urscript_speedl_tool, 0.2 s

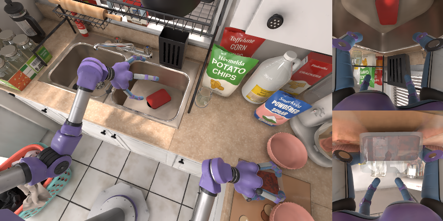R 439 706 14, 93 32 -15, 34 -66 67, 102, tips 0 -75 179, 88 3 179, 0 47 176, -48 0 176. L -115 686 513, 64 67 37, -76 52 37, 179, tips 0 99 179, 99 0 179, 0 -100 179, -100 0 179. Camera 1714, 2 90 43, 100 -2 0

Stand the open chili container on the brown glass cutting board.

speedl(in_tool([0.013, -0.014, 0.010, 0.02, -0.02, 0.01]), a=5) # right
rq_move(141) # right
set_thumb([0.000, 0.000, 0.000]) # right
set_index([0.000, 0.000, 0.000]) # right
set_middle([0.000, 0.000, 0.000]) # right
set_ring([0.000, 0.000, 0.000]) # right
speedl(in_tool([0.000, 0.000, 0.000, 0.00, 0.00, 0.00]), a=5) # left
rq_move(20) # left
set_thumb([0.000, 0.000, 0.000]) # left
set_index([0.000, 0.000, 0.000]) # left
set_middle([0.000, 0.000, 0.000]) # left
set_ring([0.000, 0.000, 0.000]) # left
